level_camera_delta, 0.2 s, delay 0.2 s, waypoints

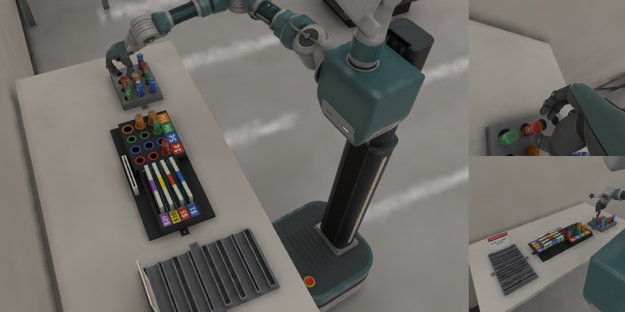R -368 1076 1187, 0 100 0, -95 0 32, 28, tips 15 25 124, 24 68 125, 6 69 125, -10 41 66, -21 39 59. Base. Camera 1179, 1 79 61, 100 -1 0

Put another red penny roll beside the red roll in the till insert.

R500524500501500500488t500507500i500495500m500491500r500500499l499500500 B500500500
